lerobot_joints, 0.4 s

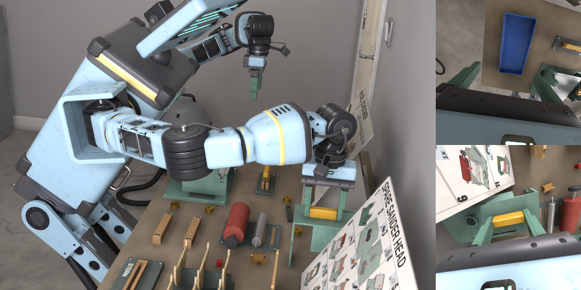R joints 132 45 -89 71 94 -100 116, 615 -358 143, 0 0 -100, -100 -1 0, 60. L joints 140 63 -77 125 -66 108 -113, 386 281 211, 0 0 -100, 0 -100 0, 110. Torso joints 321. Base. Camera 560 -1505 752, -15 91 -38, 98 18 4
{"right_j1.pos": 132.4, "right_j2.pos": 44.9, "right_j3.pos": -88.8, "right_j4.pos": 70.9, "right_j5.pos": 94.0, "right_j6.pos": -99.8, "right_j7.pos": 116.1, "right_grip.pos": 54, "left_j1.pos": 139.9, "left_j2.pos": 62.9, "left_j3.pos": -76.9, "left_j4.pos": 124.9, "left_j5.pos": -66.5, "left_j6.pos": 108.0, "left_j7.pos": -113.3, "left_grip.pos": 100, "t1.pos": 320.8, "forward.pos": 0.0, "left.pos": 0.0, "turn_left.pos": 0.0}

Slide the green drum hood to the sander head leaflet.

{"right_j1.pos": 132.3, "right_j2.pos": 44.9, "right_j3.pos": -88.8, "right_j4.pos": 70.8, "right_j5.pos": 94.0, "right_j6.pos": -99.8, "right_j7.pos": 115.6, "right_grip.pos": 64, "left_j1.pos": 139.9, "left_j2.pos": 62.9, "left_j3.pos": -76.9, "left_j4.pos": 124.9, "left_j5.pos": -66.5, "left_j6.pos": 108.0, "left_j7.pos": -113.3, "left_grip.pos": 100, "t1.pos": 320.8, "forward.pos": -0.1, "left.pos": 0.0, "turn_left.pos": 0.0}
